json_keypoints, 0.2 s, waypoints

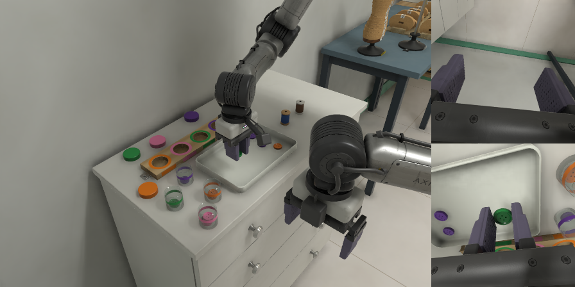R 318 -315 77, 0 0 -100, 100 -3 0, 24. L 448 -16 141, 0 0 -100, 0 100 0, 94. Base. Camera 823 136 618, -55 -57 -61, -69 72 -5
{"right": {"points": [318.6, -314.7, 196.7, 296.1, -314.0, 76.8, 340.2, -315.5, 76.6]}, "left": {"points": [448.0, -15.6, 261.3, 448.1, 41.5, 141.3, 448.1, -72.5, 141.3]}, "base": [0.0, 0.0, 0.000]}

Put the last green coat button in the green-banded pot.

{"right": {"points": [374.6, -326.0, 196.3, 353.9, -325.4, 76.3, 395.2, -326.9, 76.3]}, "left": {"points": [448.2, -15.6, 261.4, 448.2, 41.5, 141.4, 448.2, -72.5, 141.4]}, "base": [-0.3, 0.0, 0.000]}
